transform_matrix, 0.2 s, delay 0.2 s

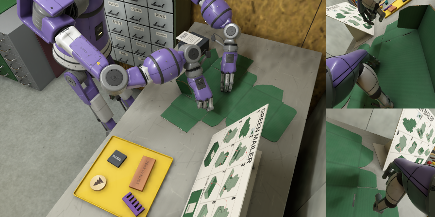R 549 -31 74, -5 6 -100, 81 -58 -7, 28, tips 15 17 109, 16 76 109, 6 44 74, -10 40 66. L 559 191 15, 3 -2 -100, -35 94 -3, 96, tips 15 13 122, 21 -106 124, 4 -106 125, -13 -107 122. Base. Camera 799 -704 914, -35 53 -77, 87 50 -5
right matrix: 0.578 0.815 -0.052 0.549 0.816 -0.575 0.056 -0.031 0.016 -0.075 -0.997 0.074; gripper: 0.028; thumb: 0.015 0.017 0.109; index: 0.016 0.076 0.109; middle: 0.006 0.044 0.074; ring: -0.010 0.040 0.066
left matrix: -0.936 -0.351 0.029 0.559 -0.352 0.936 -0.021 0.191 -0.019 -0.030 -0.999 0.015; gripper: 0.096; thumb: 0.015 0.013 0.122; index: 0.021 -0.106 0.124; middle: 0.004 -0.106 0.125; ring: -0.013 -0.107 0.122
base: 0.000 0.000 0.000

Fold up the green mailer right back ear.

right matrix: 0.794 0.604 -0.063 0.570 0.608 -0.789 0.090 -0.045 0.005 -0.110 -0.994 0.049; gripper: 0.030; thumb: 0.016 0.015 0.107; index: 0.015 0.079 0.107
left matrix: -0.942 -0.334 -0.001 0.550 -0.334 0.942 -0.001 0.194 0.001 -0.001 -1.000 -0.005; gripper: 0.089; thumb: 0.016 0.007 0.123; middle: 0.008 -0.094 0.128
